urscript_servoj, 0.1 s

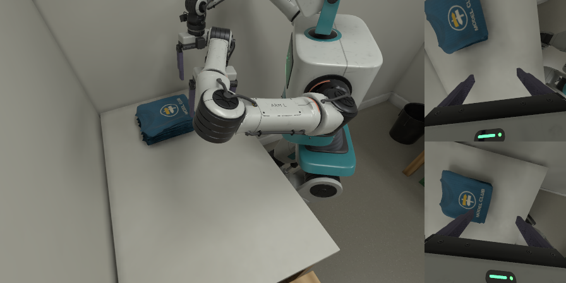R joints 124 25 -115 90 -62 75 105, 501 -99 221, 10 8 -99, -74 -66 -13, 121. L joints 112 35 -93 118 -79 92 20, 394 116 208, 16 4 -99, -88 -45 -16, 121. Torso joints 313. Base. Camera 225 717 747, 18 -64 -75, -98 -21 -6
servoj([2.1571, 0.4412, -2.0099, 1.5731, -1.0776, 1.3078, 1.8319]) # right
rq_move(14) # right
servoj([1.9488, 0.6042, -1.6157, 2.0616, -1.3835, 1.5976, 0.3502]) # left
rq_move(14) # left
set_torso([0.313])
set_base([0.000, 0.000, 0.0000])

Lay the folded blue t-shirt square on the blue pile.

servoj([2.1793, 0.4338, -1.9925, 1.6036, -1.0524, 1.3408, 1.8424]) # right
rq_move(6) # right
servoj([1.9645, 0.7231, -1.5912, 2.1626, -1.3414, 1.6301, 0.3061]) # left
rq_move(6) # left
set_base([0.000, 0.000, 0.0001])
